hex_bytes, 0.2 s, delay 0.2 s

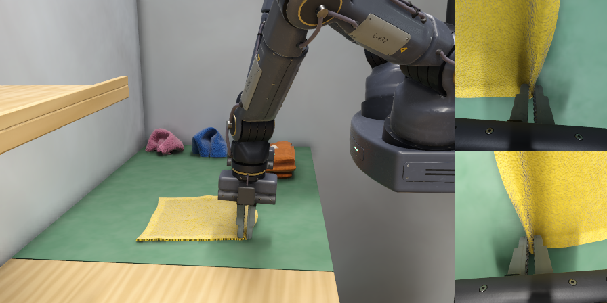R 43 398 1118, -8 100 -4, -99 -8 10, 7. L 27 397 895, -6 100 6, 99 7 -11, 7. Base. Camera 1192, 0 25 97, 100 2 0

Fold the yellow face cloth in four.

7FA80A801800800800EE18007FB7FC800800800EE0800800800
